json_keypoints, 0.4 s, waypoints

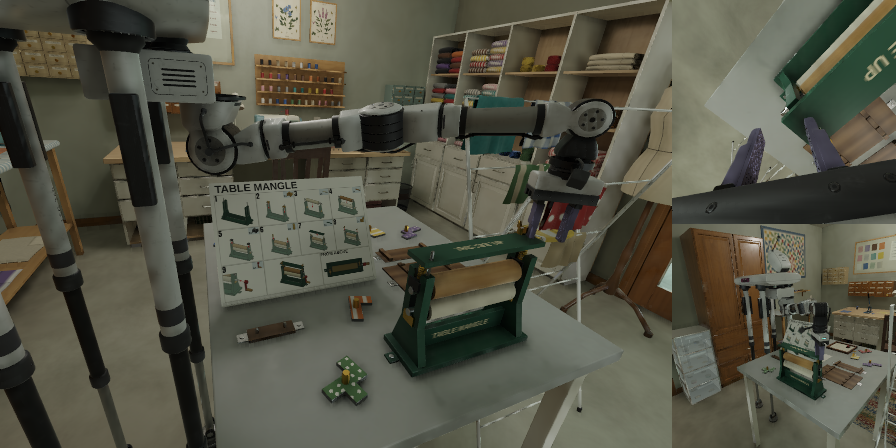R 841 -375 251, 0 0 -100, -83 55 0, 46. Base. Camera 211 -760 500, 36 85 -39, 93 -37 6
{"arm": {"points": [841.1, -375.4, 371.1, 868.0, -393.3, 251.0, 813.4, -356.9, 251.3]}, "base": [0.0, 0.0, 0.000]}

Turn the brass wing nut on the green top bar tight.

{"arm": {"points": [822.2, -356.3, 372.1, 848.9, -374.7, 251.9, 794.1, -338.3, 252.2]}, "base": [0.0, 0.1, 0.000]}
